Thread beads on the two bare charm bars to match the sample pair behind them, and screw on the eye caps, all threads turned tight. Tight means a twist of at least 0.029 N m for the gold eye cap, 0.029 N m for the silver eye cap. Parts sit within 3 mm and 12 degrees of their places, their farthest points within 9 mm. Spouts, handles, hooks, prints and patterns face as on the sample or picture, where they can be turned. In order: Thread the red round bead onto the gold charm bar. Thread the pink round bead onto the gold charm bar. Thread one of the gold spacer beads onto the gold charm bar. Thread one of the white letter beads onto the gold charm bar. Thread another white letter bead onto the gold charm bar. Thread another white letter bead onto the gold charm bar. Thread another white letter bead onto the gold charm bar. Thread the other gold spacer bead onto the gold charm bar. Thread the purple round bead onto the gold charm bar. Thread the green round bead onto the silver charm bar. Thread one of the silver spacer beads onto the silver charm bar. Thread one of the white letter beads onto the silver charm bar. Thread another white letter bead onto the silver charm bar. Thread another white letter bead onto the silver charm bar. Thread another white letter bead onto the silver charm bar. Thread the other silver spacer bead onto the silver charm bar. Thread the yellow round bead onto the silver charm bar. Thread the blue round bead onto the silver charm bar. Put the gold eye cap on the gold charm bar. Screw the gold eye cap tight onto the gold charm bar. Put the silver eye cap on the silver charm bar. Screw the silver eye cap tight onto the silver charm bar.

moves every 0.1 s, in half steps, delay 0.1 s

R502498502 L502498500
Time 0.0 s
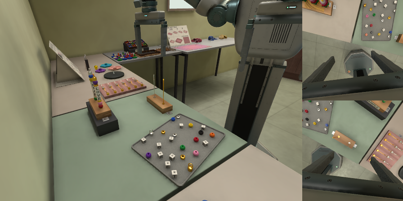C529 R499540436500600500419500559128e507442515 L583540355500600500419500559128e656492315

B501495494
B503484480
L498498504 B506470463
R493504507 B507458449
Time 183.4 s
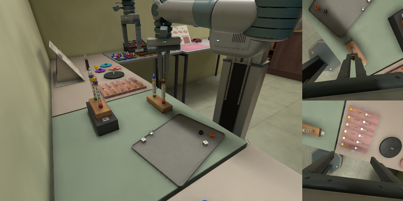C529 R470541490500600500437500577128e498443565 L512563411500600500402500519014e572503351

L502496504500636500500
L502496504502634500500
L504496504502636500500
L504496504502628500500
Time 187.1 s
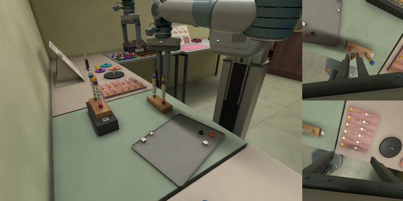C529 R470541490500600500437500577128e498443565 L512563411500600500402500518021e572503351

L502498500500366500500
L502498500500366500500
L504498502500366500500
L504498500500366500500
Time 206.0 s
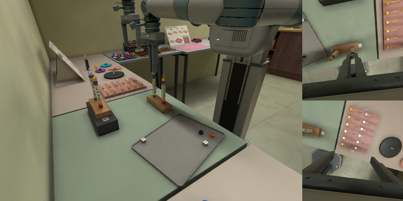C529 R470541490500600500437500577128e498442565 L502560429500600500450500587014e560498367

L502512502
hold
hold
hold
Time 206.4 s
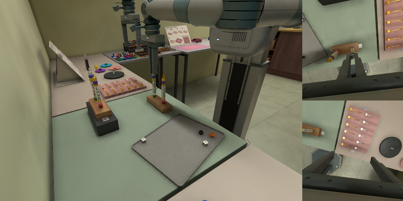C529 R471540490500600500437500577128e498442565 L502561429500600500450500587014e560499367

hold
L504502500500544500500
L504502500500588500500
L504502500500620500500
L504502500500630500500
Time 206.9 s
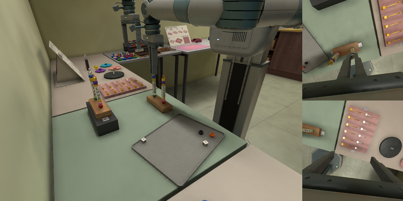C529 R470541490500600500437500577128e498442565 L502561429500600500478500598014e560499367

L504502502500634500500
L504502502500626500500
L502502500500590500500
hold
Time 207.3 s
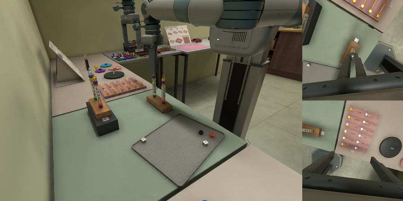C529 R470541490500600500437500577128e498442565 L502561429500600500552500586014e560499367

hold
hold
hold
L504502502500500500510
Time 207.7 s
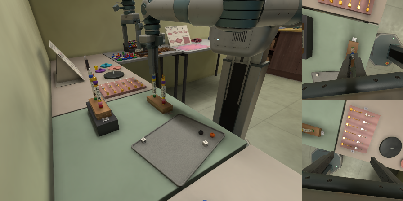C529 R471540490500600500437500577128e498442565 L501561429500600500562500579014e560499367

L504502502500500500507
hold
hold
L504496500500494500500
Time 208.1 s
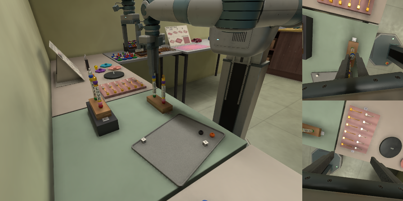C529 R470541490500600500437500577128e498442565 L502562429500600500562500579021e560499367

L504496498500456500500
L502498498500412500500
L502498500500380500500
L502498500500370500500
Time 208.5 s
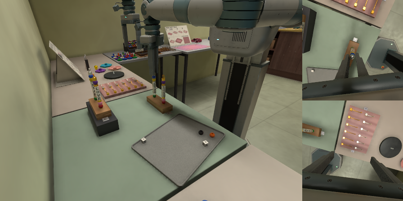C529 R470541490500600500437500577128e498442565 L502562429500600500534500594021e560499367

L504498500500366500500
L504498500500366500500
L504498500500366500500
L502498500500366500500
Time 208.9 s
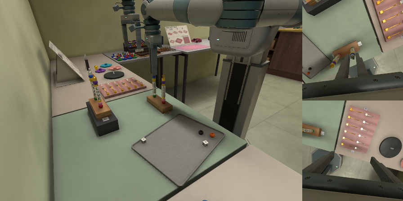C529 R470541490500600500437500577128e498442565 L502562429500600500447500585021e560499367

L502498500500366500500
L502498500500366500500
L504498500500366502500
L504498500500364502500
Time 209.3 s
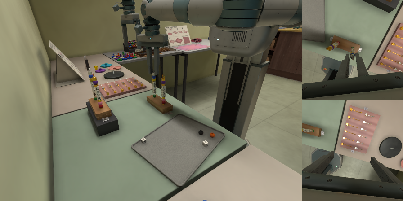C529 R470541490500600500437500577128e498442565 L501562429500600500405500530021e560498367

L504498500500364500500
L502498500500366500500
L502498502500366500500
L502498500500366500500
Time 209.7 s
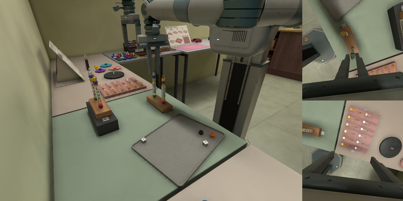C529 R470541490500600500437500577128e498442565 L502562429500600500413500451021e560498367

L502498500500366500500
L504498500500366500500e498508502
L504498500500366502500
L504498500500366502500
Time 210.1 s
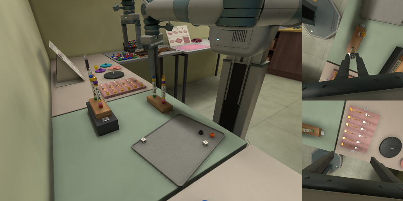C529 R470541490500600500437500577128e498442565 L502562429500600500485500401021e560499367

L502498500500366500500
L502498500500364500500
L502498500500364500500
L504498500500366500500
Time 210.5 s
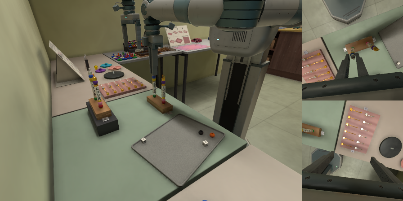C529 R470541490500600500437500577128e498442565 L501562429500600500562500421021e560499367

L504498500500366500500
L504498500500366500500
L504498500500366500500
L502498500500370500500
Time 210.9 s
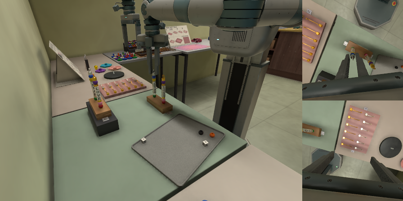C529 R470541490500600500437500577128e498442565 L502562429500600500598500480021e560498366

L502502500500396500500
L502504500500430500500
L504504502500464500500
hold
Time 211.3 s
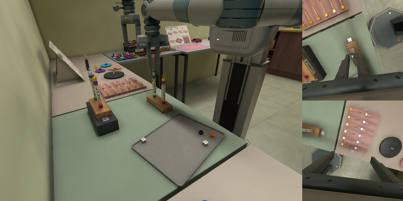C529 R470541490500600500437500577128e498442565 L501562429500600500592500539021e560499367

hold
L502498500500498500487
hold
hold
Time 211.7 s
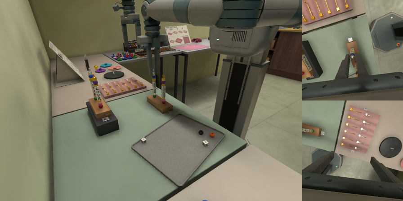C529 R470541490500600500437500577128e498442565 L501563429500600500591500541014e560499367

hold
L504498500500508500500
L504498500500548500500
L504498500500590500500
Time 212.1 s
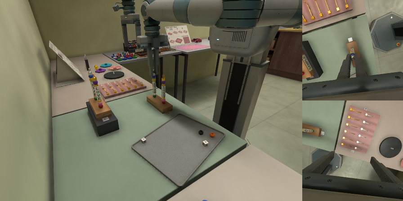C529 R470541490500600500437500577128e498442565 L502563429500600500594500534014e560499367

L504498500500622500500
L504498500500632500500
L502498500500636500500
L502498500500638500500
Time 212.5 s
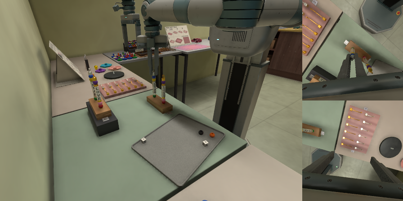C529 R470541490500600500437500577128e498442565 L502563429500600500591500460014e560499367

L502498500500638500500
L502498500500638500500
L502498500500636500500
L502498500502636500500
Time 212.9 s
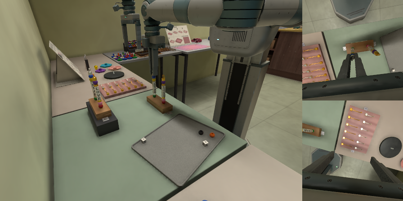C529 R470540490500600500437500577128e498442565 L502563429500600500532500405014e560499367

L502496500502638500500
L502496500502638502500
L502496502500638502500
L502496502500638502500
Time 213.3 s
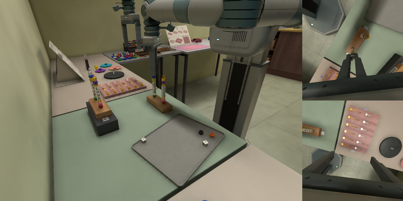C529 R470541490500600500437500577128e498442565 L502563429500600500452500413014e560499366

L502496502500638500500
L502496502500638500500
L502496502500636500500
L502496502500636500500
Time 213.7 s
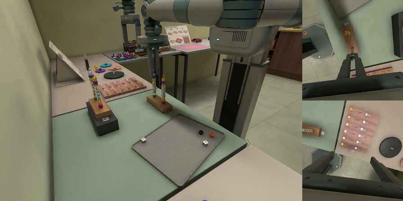C529 R470541490500600500437500577128e498442565 L502563428500600500403500477014e560499367

L502496502502638500500
L502496502502638500500
L504496502502638500500
L504496502500636500500
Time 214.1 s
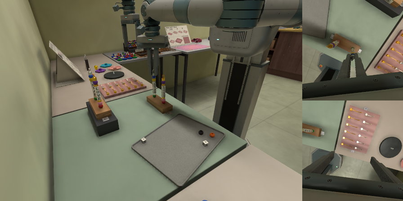C529 R470541490500600500437500577128e498442565 L501563428500600500423500564014e560499367

L504496502500638502500
L504496502500638500500
L504496502500638500500
L504496502500636500500
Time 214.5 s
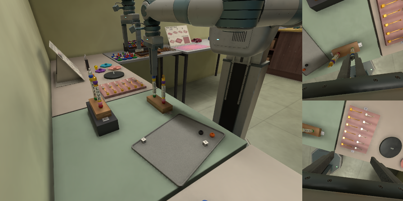C529 R470541490500600500437500577128e498442565 L501563429500600500495500600014e560499367

L504496502500636500500
L504496502500630500500
L504496500500592500500
L504496500500548500500
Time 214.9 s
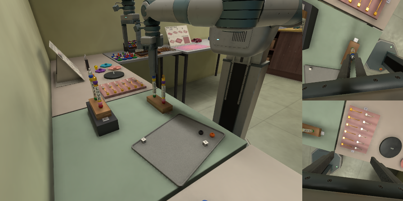C529 R470541490500600500437500577128e498442565 L501563429500600500557500582014e560499367

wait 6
L504494500
hold
hold
L504494500500500500510
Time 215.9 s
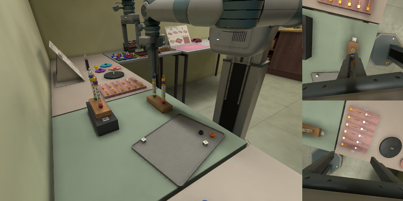C529 R470541490500600500437500577128e498442565 L501563429500600500562500578014e560499367

L504494500500500500507
hold
hold
L504500500500476500500
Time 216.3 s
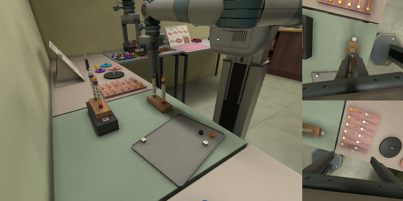C529 R471540490500600500437500577128e498442565 L502562429500600500562500578021e560498367

L504500500500432500500
L504498500500394500500
L502498500500374500500
L502498500500368500500
